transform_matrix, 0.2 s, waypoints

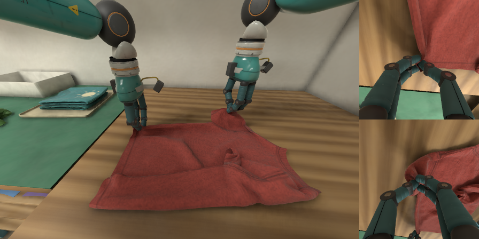R 512 -208 72, 0 0 -100, -99 -17 0, 0, tips 0 -10 145, 12 1 146, -12 2 147. L 496 84 39, 0 0 -100, -100 10 0, 0, tips 0 7 145, 12 -5 147, -12 -5 147. Base. Head -6 34. Camera 196 -9 255, 82 -8 -57, -10 -100 0
right matrix: 0.170 -0.985 0.003 0.512 -0.985 -0.170 -0.003 -0.208 0.004 -0.002 -1.000 0.072; gripper: 0.000; thumb: 0.000 -0.010 0.145; index: 0.012 0.001 0.146; middle: -0.012 0.002 0.147
left matrix: -0.099 -0.995 -0.001 0.496 -0.995 0.099 0.000 0.084 0.000 0.001 -1.000 0.039; gripper: 0.000; thumb: 0.000 0.007 0.145; index: 0.012 -0.005 0.147; middle: -0.012 -0.005 0.147
base: 0.000 0.000 0.000
head: -0.099 0.601

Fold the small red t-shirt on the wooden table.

right matrix: 0.127 -0.992 -0.006 0.501 -0.992 -0.127 -0.002 -0.206 0.001 0.006 -1.000 0.082; thumb: 0.000 0.017 0.130; index: 0.012 -0.019 0.135; middle: -0.012 -0.020 0.134
left matrix: -0.099 -0.995 -0.004 0.492 -0.995 0.099 0.000 0.085 0.000 0.004 -1.000 0.042; thumb: 0.000 -0.021 0.128; index: 0.012 0.017 0.135; middle: -0.012 0.016 0.135
